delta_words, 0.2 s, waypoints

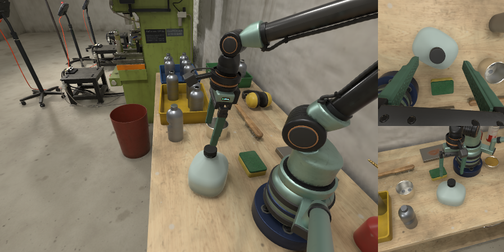R 62 317 422, -12 99 8, -7 -9 99, 80. Camera 523, 0 58 81, 100 0 0

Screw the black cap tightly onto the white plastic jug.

R up 37 tipaway 3 tipleft 4
